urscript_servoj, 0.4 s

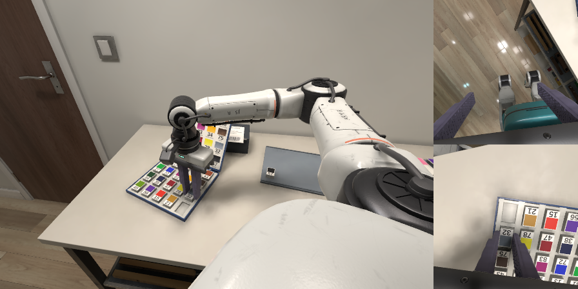R joints 87 72 -91 111 -93 86 -57, 408 -353 29, 0 0 -100, 99 12 0, 25. L joints 138 32 -91 111 -43 98 -98, 288 100 318, 0 0 -100, 0 -100 0, 128. Torso joints 291. Base. Head -55 35. Camera 120 -72 477, 47 -67 -57, -82 -57 0
servoj([1.5104, 1.2525, -1.5915, 1.9454, -1.6170, 1.5069, -0.9968]) # right
rq_move(205) # right
servoj([2.4170, 0.5644, -1.5876, 1.9299, -0.7424, 1.7130, -1.7186]) # left
rq_move(0) # left
set_torso([0.291])
set_base([0.000, 0.000, 0.0000])
set_head([-0.9600, 0.6104])

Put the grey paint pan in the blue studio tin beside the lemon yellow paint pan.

servoj([1.5049, 1.2526, -1.5931, 1.9453, -1.6214, 1.5013, -1.0052]) # right
rq_move(175) # right
set_head([-0.9583, 0.6104])
